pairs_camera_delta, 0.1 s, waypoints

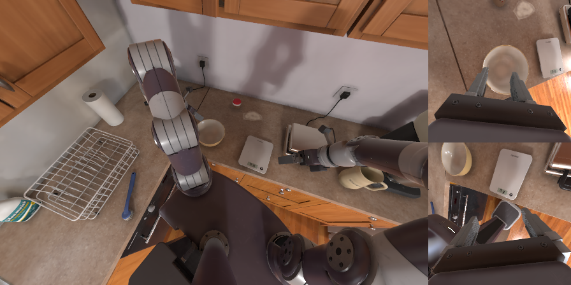R 306 70 560, -31 22 92, 95 2 32, 94. L -92 -146 790, 47 21 86, 68 53 -51, 49. Camera 820, 0 -49 -87

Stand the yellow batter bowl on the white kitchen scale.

R: position x=+0 y=+1 z=+0 rotation rx=+0.1 ry=+0.0 rz=+0.0 | L: position x=-23 y=+12 z=+45 rotation rx=+5.7 ry=+6.9 rz=-16.3
